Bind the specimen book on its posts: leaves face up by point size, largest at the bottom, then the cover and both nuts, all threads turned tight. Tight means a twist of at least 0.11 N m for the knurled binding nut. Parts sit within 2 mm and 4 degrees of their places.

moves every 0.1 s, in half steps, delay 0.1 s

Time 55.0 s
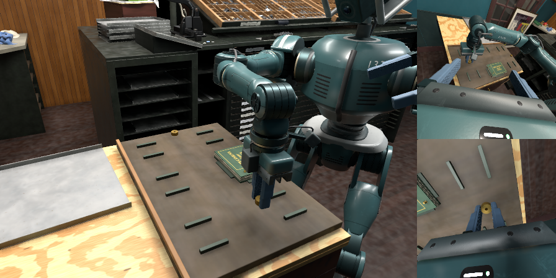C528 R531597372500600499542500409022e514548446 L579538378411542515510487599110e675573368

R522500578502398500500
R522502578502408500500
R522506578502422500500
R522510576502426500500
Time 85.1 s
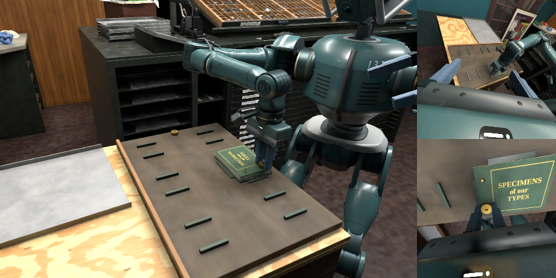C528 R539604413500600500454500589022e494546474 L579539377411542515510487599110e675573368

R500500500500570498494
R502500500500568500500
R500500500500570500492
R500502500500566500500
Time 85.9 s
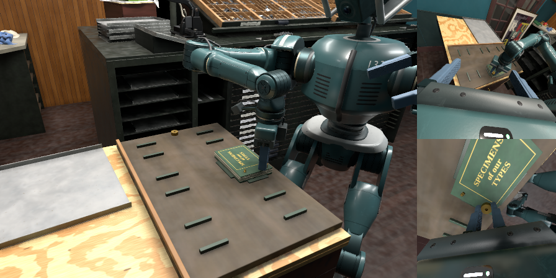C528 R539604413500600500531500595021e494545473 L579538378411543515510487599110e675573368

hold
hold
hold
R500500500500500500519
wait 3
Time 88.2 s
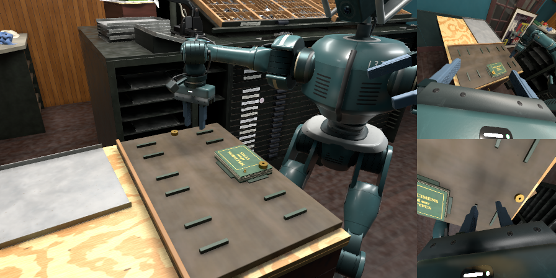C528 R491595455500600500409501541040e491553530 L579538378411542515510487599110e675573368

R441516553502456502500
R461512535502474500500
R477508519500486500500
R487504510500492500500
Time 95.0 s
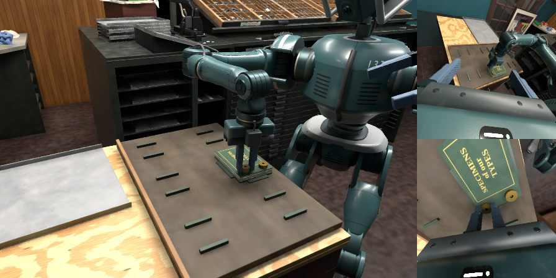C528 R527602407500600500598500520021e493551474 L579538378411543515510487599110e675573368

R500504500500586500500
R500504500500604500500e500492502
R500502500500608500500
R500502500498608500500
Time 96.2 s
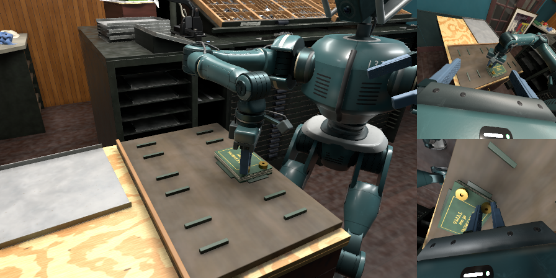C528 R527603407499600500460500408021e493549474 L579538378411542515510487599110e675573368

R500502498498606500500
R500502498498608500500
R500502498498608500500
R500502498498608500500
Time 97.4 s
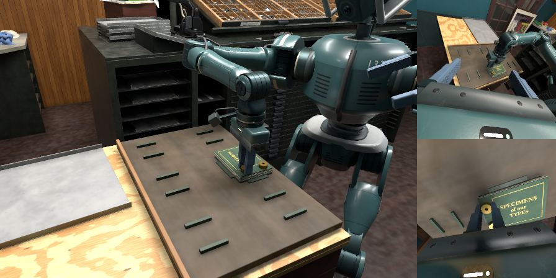C528 R527603407499600500473500596021e494545474 L579538378411542515510487599110e675573368

R500500500498608498500
R500500500500608500500
R500500500500600500500
R500500500498562498500
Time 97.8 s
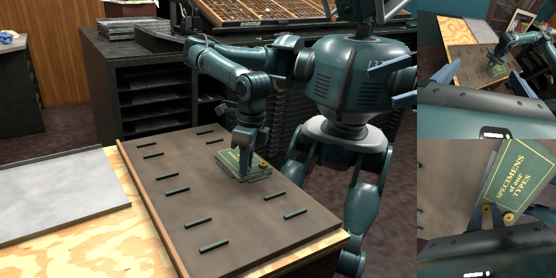C528 R527603407499600500552500585021e494543474 L579539377411543515510487599110e675573368

hold
hold
R500500500500500500500
hold
R500500500500492500510
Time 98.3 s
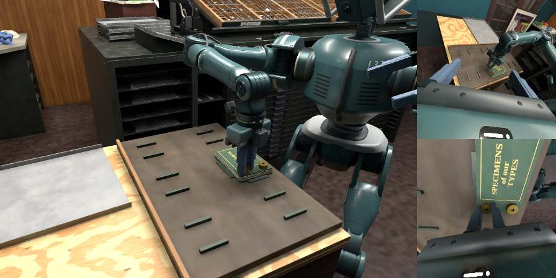C528 R527603407500600500573500568021e494543475 L579538378411542515510487599110e675573368

R500500500500452500500
R500500500500406502500
R498500500500386502500e500502500
R498500500502384502500
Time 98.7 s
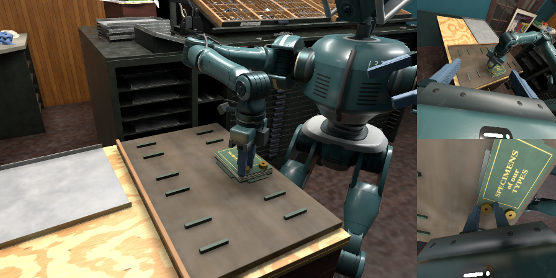C528 R527603407500600500544500590031e494544475 L579538378411543515510487599110e675573368

R500500500502384502500
R500500500500382500500
R500500500500382500500
R500500500500382502500
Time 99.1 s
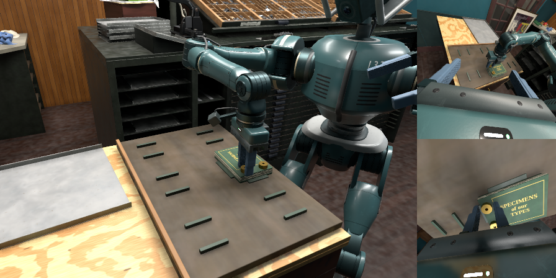C528 R527603407500600500458500591031e494545475 L579538377411543515510487599110e675573368

R500500500500382502500e500498500
R500500500502382500500
R500500500502382500500
R500500500500384502500
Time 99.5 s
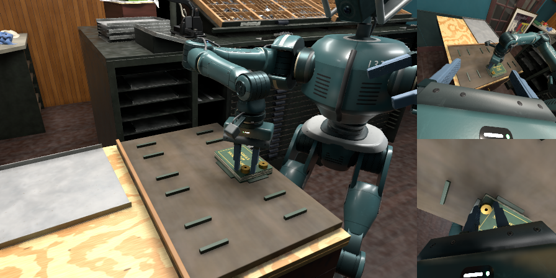C528 R527603407500600500403500523031e493546475 L579538378411542515510487599110e675573368

R500500500500382502500
R500500500500382500500
R500500500502384500500
R500500500502384502500
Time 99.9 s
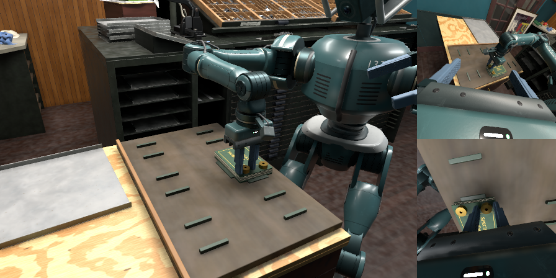C528 R527603407500600500421500438031e493548475 L579538378411542515510487599110e675573368

R502500500500382502500e500500500
R500500500500382500500
R498500500502382500500
R500500500502382500500
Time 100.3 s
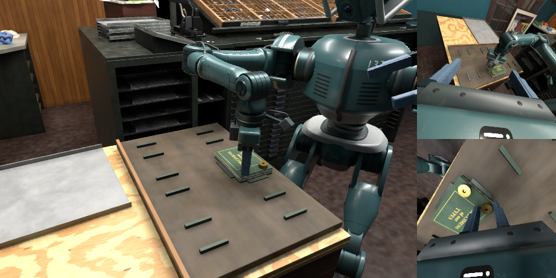C528 R527603407500600500499500400031e493549474 L579538378411542515510487599110e675573368

R500500500500384500500
R500500500500384502500e500500500
R500500500500382502500
R500500500500382500500
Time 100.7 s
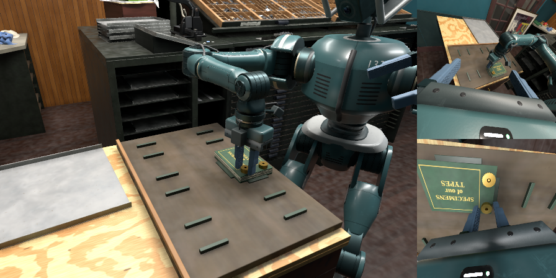C528 R527603407500600500577500437031e493550474 L579538378411543515510487599110e675573368

R500500500502382500500
R500500500502392502500
R500500500500432502500
R500500500500476500500
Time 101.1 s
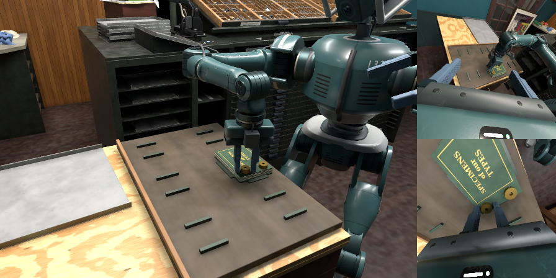C528 R527603407500600500598500518031e493551474 L579538378411543515510487599110e675573368

hold
hold
R500500500500550500487e500492502
R500500500498600500500
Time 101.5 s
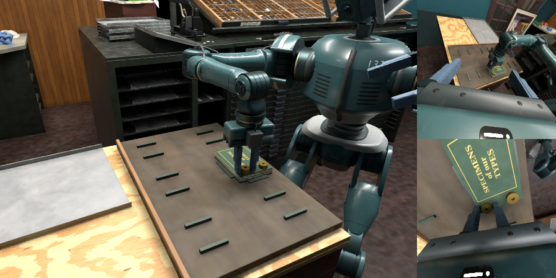C528 R527603407500600500596500529031e493551474 L579538378411543515510487599110e675573368

R500500500498616500500
R500502500500616498494
R500502500500618498500e500492502
R500502500498618498500
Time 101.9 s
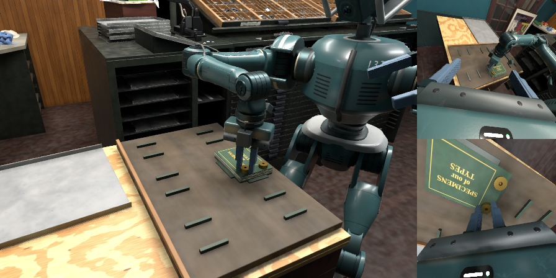C528 R527603407499600500587501450021e493550474 L579538378411543515510487599110e675573368

R500502500498616500500
R500500500498618498500
R500500500498618498500
R500502500498618498500e500494502
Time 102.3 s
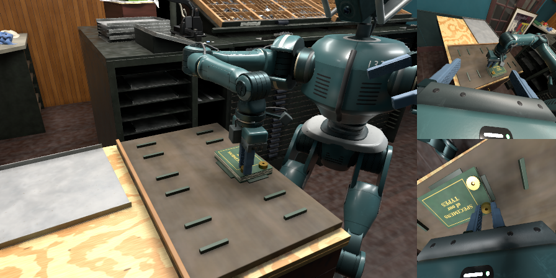C528 R527603407499600500515500401021e493549474 L579538378411542515510487599110e675573368

R500502500498618500500
R500502500498616500500
R500502498498616498500
R500502498498616498500e502490498
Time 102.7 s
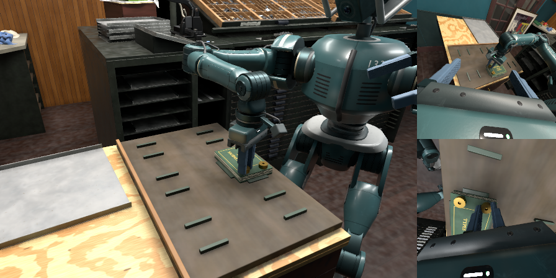C528 R527603407499600500432500427021e493548474 L579538378411542515510487599110e675573368

R500502498498618500500
R500500498500618500500
R500502498498618498500
R500502498498618500500
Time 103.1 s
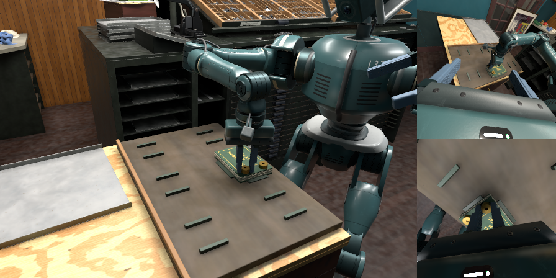C528 R527603407499600501400499507021e493546474 L579538378411543515510487599110e675573368

R500502498498618500500
R500502498498618498500e502488500
R500502500498616498500
R498500500498618498500
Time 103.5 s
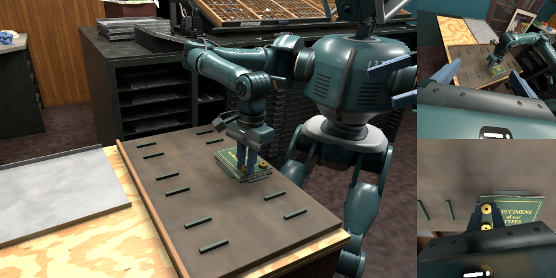C528 R527603407499600500443499582021e494545474 L579538378411542515510487599110e675573368

R498500500498616498500
R500500500500616500500
R500502500500618500500
R500500500498610500500
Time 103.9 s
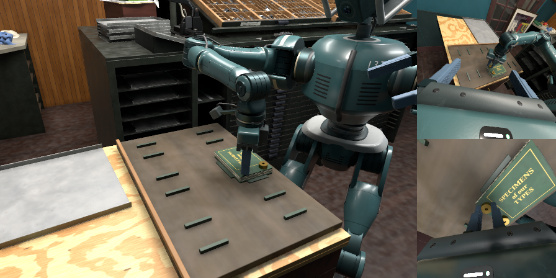C528 R527603407500600500528500596021e494544474 L579538378411543515510487599110e675573368

R500500500500568500500e502488500
R500500500500524500500
hold
hold
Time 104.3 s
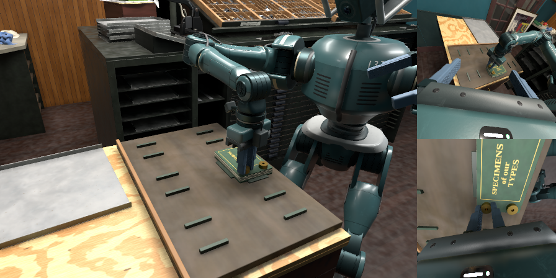C528 R527603407499600500573500568021e494542474 L579538378411542515510487599110e675573368

R500500500500450500510
R500500500500400500500
R500500500500384500500
R500500500500382502500
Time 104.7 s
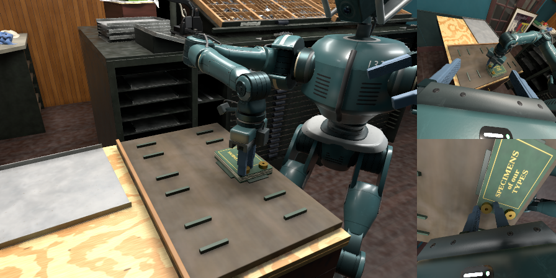C528 R527603407500600500543500590031e494543475 L579538378411542515510487599110e675573368

R498500500500382502500
R500500500502382502500
R500500500502382500500e500504498
R500500500500384500500
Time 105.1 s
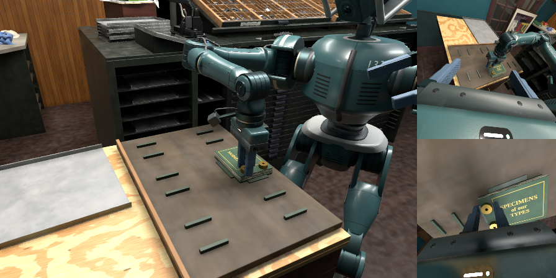C528 R527603407499600500456500590031e493546475 L579538378411543515510487599110e675573368

R500500500500384502500
R500500500500382502500
R500500500502382500500e500502500
R500500500502382500500
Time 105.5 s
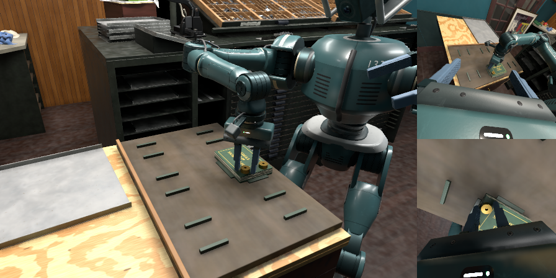C528 R527603407500600500402500522031e493547474 L579538378411542515510487599110e675573368

R500500500500384502500
R500500500500382502500
R500500500500382500500
R500500500502384500500e500498500
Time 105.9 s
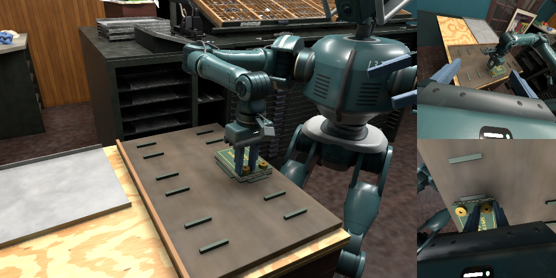C528 R527603407499600500422499437031e493548474 L579538378411543515510487599110e675573368

R500500500502384502500
R500500500500382500500
R500500500500382500500
R500500500500382500500
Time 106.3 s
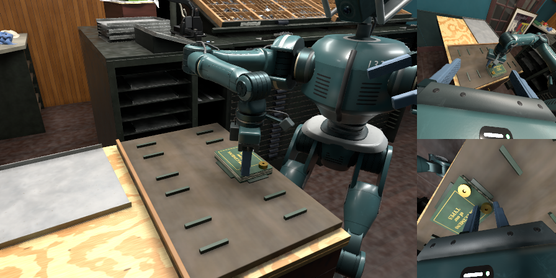C528 R527603407500600500500500400031e493549474 L579538378411542515510487599110e675573368

R500500500502382502500
R500500500502382502500
R500500500500382500500e500500500
R500500500500384500500
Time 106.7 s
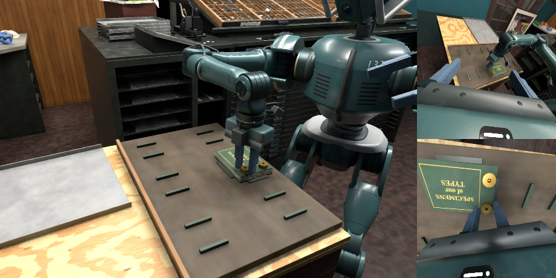C528 R527603407499600500578501438031e493550474 L579538378411543515510487599110e675573368

R500500500500384502500
R500500500502390502500
R500500500502432500500
R500500500500476500500
